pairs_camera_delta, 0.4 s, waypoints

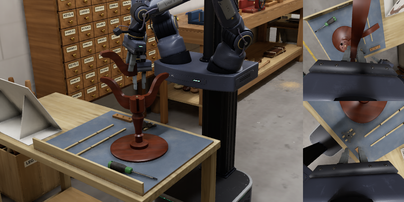R -56 -67 1895, 2 96 27, -94 11 -32, 29. L -89 -136 1643, -21 91 37, -46 -42 78, 17. Base. Camera 848, -3 -93 -37

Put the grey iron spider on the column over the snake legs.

R: position x=+48 y=+100 z=+23 rotation rx=+2.7 ry=-39.1 rz=-12.8 grip=-4 | L: position x=+20 y=+14 z=-39 rotation rx=-4.9 ry=-40.7 rz=-22.6 grip=-17 | base forward=+0 left=+0 turn_left=+0.0
